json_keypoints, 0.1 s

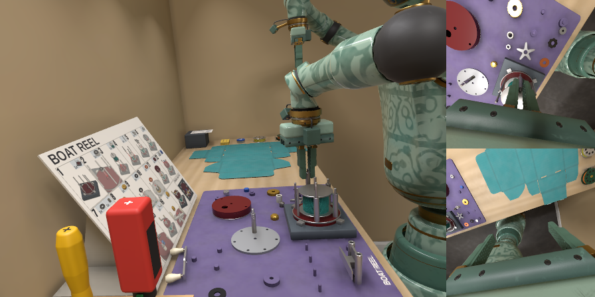R 391 -237 371, 0 0 -100, 0 -100 0, 110. L 402 221 116, 0 0 -100, -96 -28 0, 10. Base. Camera 446 907 358, 21 -95 -24, -98 -19 -10
{"right": {"points": [390.9, -237.3, 491.2, 390.8, -172.2, 371.2, 390.8, -302.2, 371.1]}, "left": {"points": [401.4, 220.9, 236.3, 387.5, 216.6, 116.3, 416.2, 225.1, 116.4]}, "base": [0.0, 0.0, 0.000]}

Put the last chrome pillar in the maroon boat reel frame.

{"right": {"points": [391.5, -237.7, 490.8, 391.3, -172.6, 370.9, 391.3, -302.6, 370.8]}, "left": {"points": [401.8, 220.1, 215.8, 392.9, 217.1, 95.8, 412.1, 222.7, 95.9]}, "base": [0.1, -0.1, 0.000]}
